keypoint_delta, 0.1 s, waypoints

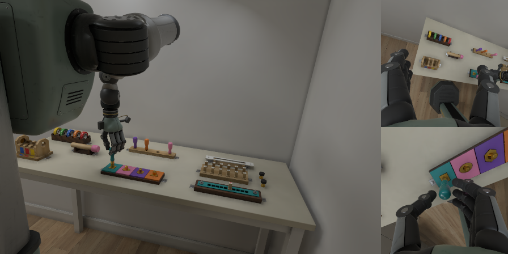R -310 408 878, 0 100 1, 83 1 -56, 31, tips 0 -25 145, 23 23 146, 0 24 147, -23 23 147. L -730 81 912, 24 77 60, 97 -25 -7, 126, tips 0 76 145, 23 -74 147, 0 -74 147, -23 -74 147. Base. Camera 520, 3 30 95, 100 -9 0

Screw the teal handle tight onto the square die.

R500502500499501456503500543t500500500i500500500m500500500r500500500 L501500500499500500499499500 B500500500
